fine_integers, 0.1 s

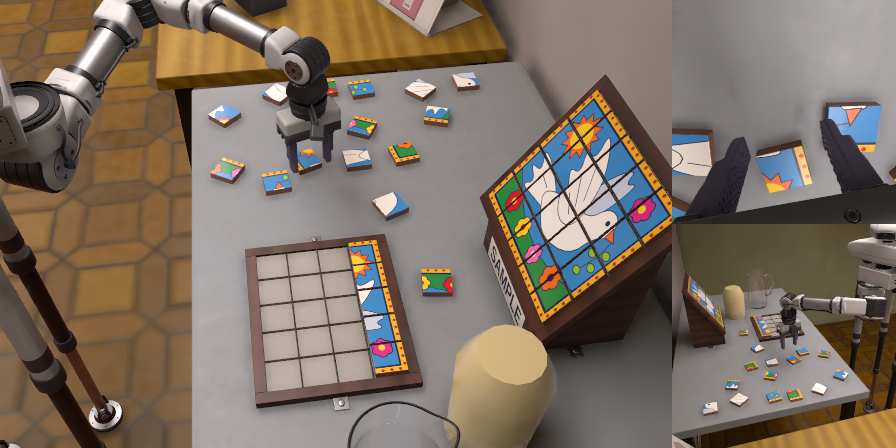R 702 -77 62, 0 -1 -100, -100 1 0, 59. Base. Camera 302 -1007 960, 30 61 -73, 90 -44 -1
70189,-7680,6157,22084,-22247,91,5925,0,0,0

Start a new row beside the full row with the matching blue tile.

70890,-3480,5654,22461,-21946,85,5925,-4,0,-1
